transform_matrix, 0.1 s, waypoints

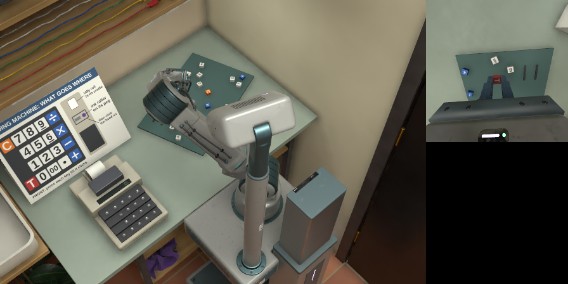R 483 -21 82, 1 0 -100, 92 38 1, 17. Base. Camera -530 623 1674, 45 -35 -82, -65 -76 -3
matrix: -0.381 0.925 0.006 0.483 0.925 0.381 0.001 -0.021 -0.001 0.006 -1.000 0.082; gripper: 0.017
base: 0.000 0.000 0.000

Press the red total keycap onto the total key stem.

matrix: -0.294 0.956 0.003 0.459 0.956 0.294 0.003 0.037 0.002 0.004 -1.000 0.090; gripper: 0.008
base: 0.001 0.000 0.000
